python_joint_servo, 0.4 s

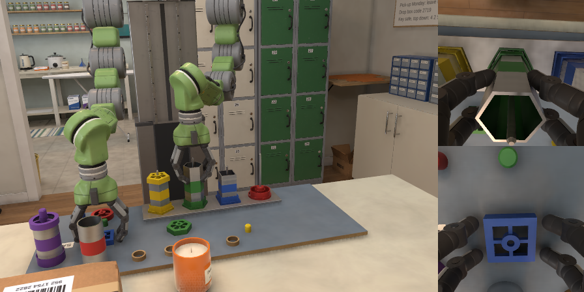R joints 5 15 24 58 140 119 45, 565 -239 887, 0 0 -100, 1 100 0, 60, tips 19 -38 146, 18 38 147, -18 38 146, -18 -38 146. L joints -28 -10 59 58 129 136 67, 458 -1 965, 0 0 -100, -2 100 0, 28, tips 19 22 146, 18 -22 146, -18 -21 146, -18 21 146. Torso joints 825. Base. Camera 1380 -140 1335, -93 21 -30, 23 97 -3
right.servo_j([0.086, 0.259, 0.417, 1.009, 2.440, 2.075, 0.788])
right.gripper.move(0.060)
right.move_thumb(0.019, -0.038, 0.146)
right.move_index(0.018, 0.038, 0.147)
right.move_middle(-0.018, 0.038, 0.146)
right.move_ring(-0.018, -0.038, 0.146)
left.servo_j([-0.483, -0.168, 1.023, 1.012, 2.247, 2.381, 1.176])
left.gripper.move(0.028)
left.move_thumb(0.019, 0.022, 0.146)
left.move_index(0.018, -0.022, 0.146)
left.move_middle(-0.018, -0.021, 0.146)
left.move_ring(-0.018, 0.021, 0.146)
torso.move(0.825)
base.move(0.000, 0.000, 0.000)

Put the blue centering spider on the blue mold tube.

right.servo_j([0.087, 0.255, 0.421, 1.012, 2.439, 2.078, 0.778])
right.gripper.move(0.054)
right.move_thumb(0.019, -0.034, 0.146)
right.move_index(0.018, 0.034, 0.147)
right.move_middle(-0.018, 0.034, 0.146)
right.move_ring(-0.018, -0.034, 0.146)
left.servo_j([-0.483, -0.173, 1.025, 1.016, 2.245, 2.381, 1.175])
left.gripper.move(0.013)
left.move_thumb(0.019, 0.010, 0.142)
left.move_index(0.018, -0.004, 0.140)
left.move_middle(-0.018, -0.004, 0.140)
left.move_ring(-0.018, 0.004, 0.140)
